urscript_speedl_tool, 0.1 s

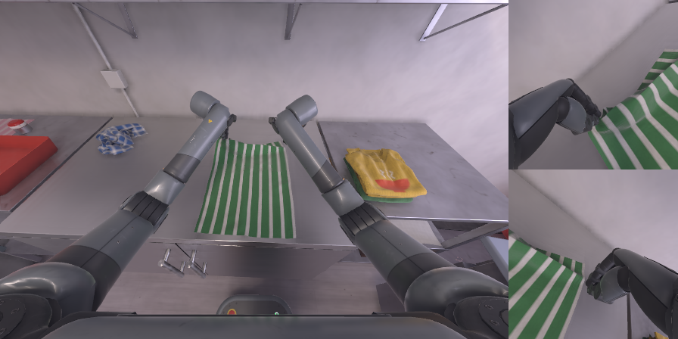R 138 460 569, 1 100 -2, 9 2 100, 0, tips 15 42 122, 24 52 125, 6 52 125, -13 52 121. L -132 462 601, -1 100 -1, -9 -2 -100, 0, tips 14 -42 122, 24 -51 125, 6 -55 124, -13 -48 121. Base. Head 0 49. Camera 554, 0 75 66, 100 0 0

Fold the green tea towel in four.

speedl(in_tool([0.012, 0.019, 0.004, 0.00, 0.00, -0.04]), a=5) # right
rq_move(255) # right
set_thumb([-0.002, -0.024, 0.007]) # right
set_index([0.000, 0.027, -0.001]) # right
set_middle([0.000, 0.012, 0.007]) # right
set_ring([-0.002, 0.010, 0.000]) # right
speedl(in_tool([0.000, 0.000, 0.000, 0.00, 0.00, 0.00]), a=5) # left
rq_move(255) # left
set_thumb([0.000, 0.000, 0.000]) # left
set_index([0.000, 0.000, 0.000]) # left
set_middle([0.000, 0.000, 0.000]) # left
set_ring([0.000, 0.000, 0.000]) # left
set_base([0.000, 0.000, 0.00])
set_head([0.00, 0.00])
